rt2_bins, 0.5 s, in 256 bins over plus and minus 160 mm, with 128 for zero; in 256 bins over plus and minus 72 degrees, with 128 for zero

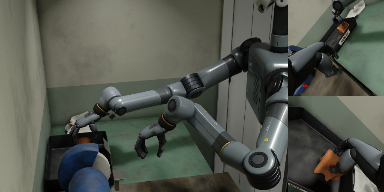R 795 -54 920, 11 3 -99, 97 22 12, 46, tips 17 15 123, 26 78 125, 6 78 124, -15 79 121. L 509 145 984, -1 0 -100, -97 23 1, 35, tips 17 -21 124, 26 -72 125, 6 -73 125, -15 -72 121. Base. Camera 480 1431 1732, 4 -92 -38, -100 -3 -2

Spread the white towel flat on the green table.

0 111 96 176 130 115 126 133 128 128 128 128 128 128 128 128 128 128 128 128 128 128 128 128 128 128 162 128 128 128 128 128 128 128 128 128 128 128 128 128 128 128
